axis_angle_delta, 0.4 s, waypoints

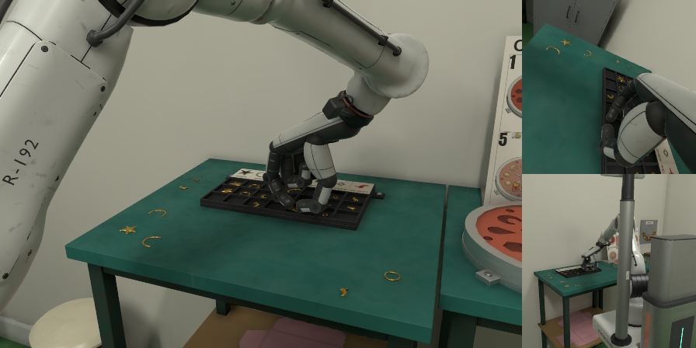R 641 10 869, -8 3 -100, 16 99 1, 0, tips 25 51 155, 26 81 157, 9 63 92, -14 60 82, -31 59 74. Base. Camera 15 -345 1198, 78 53 -34, 56 -83 -2

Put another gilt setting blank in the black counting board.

position: 1.8 0.2 -0.5; rotation: -0.06 -0.14 -0.99 7.2; thumb: 0.1 0.5 -0.2; index: 0.1 -0.5 -0.3; middle: 0.0 0.0 -0.2; ring: 0.0 0.1 -0.3; little: 0.0 0.1 -0.2
base: 0.0 0.0 0.0
